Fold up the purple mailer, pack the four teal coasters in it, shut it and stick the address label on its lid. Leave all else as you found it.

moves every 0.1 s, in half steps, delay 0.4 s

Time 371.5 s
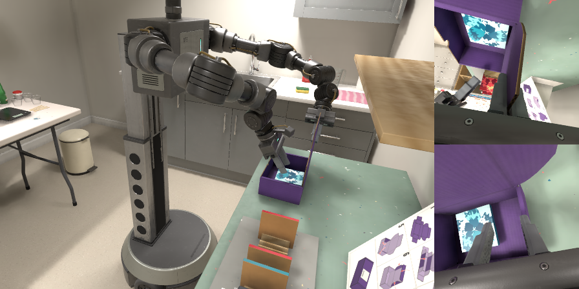C527 R565626461553585493462516409040e497541420 L600617499472571435592500461002e575550589

R457486392495500502500
R457486392495500502500
R456488389495500502497
R458488390495498502500
R457486392e430492488
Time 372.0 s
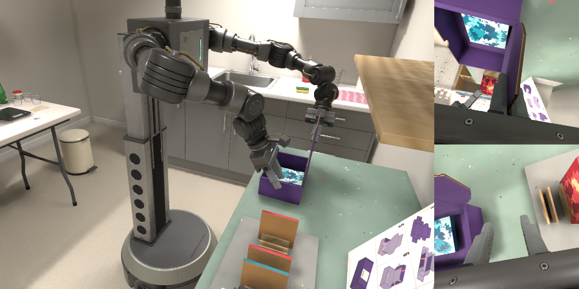C527 R552622428551585489463511408040e469537404 L600617499472571435592500460002e575550589

R457486392495500502500e442490491
R458486390495500502500
R459486393495500502500
R457488392495500502500
R457488392495500502500
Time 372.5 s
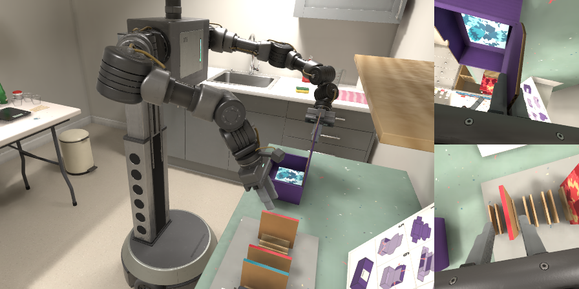C527 R542619401550586487463507407037e452536400 L600617499472571435592500460002e575550589

R464494397495498502500
R483520416
R502542441497500501500
R509534469
hold
